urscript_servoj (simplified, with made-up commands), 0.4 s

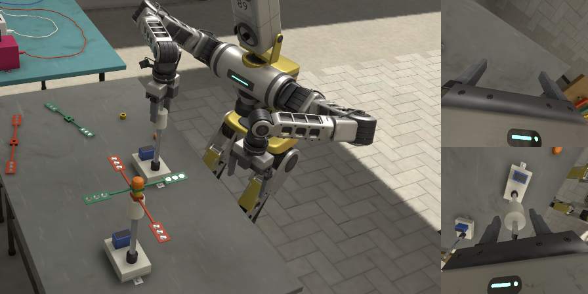R joints 123 14 -103 79 -57 93 137, 445 -29 255, 0 0 -100, -97 -26 0, 60. L joints 134 61 -123 108 -69 90 -139, 400 300 182, 0 0 -100, 0 100 0, 110. Torso joints 327. Base. Camera 1427 948 1177, -65 -48 -59, -67 72 15
right: servoj([2.1549, 0.2474, -1.7925, 1.3834, -1.0003, 1.6175, 2.3964])
right: rq_move(115)
left: servoj([2.3343, 1.0728, -2.1424, 1.8937, -1.2128, 1.5792, -2.4211])
left: rq_move(0)
set_torso([0.327])
set_base([0.000, 0.000, 0.0000])

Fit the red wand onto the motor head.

right: servoj([2.1740, 0.2372, -1.7801, 1.3472, -0.9848, 1.6520, 2.3822])
set_base([0.000, 0.000, -0.0001])
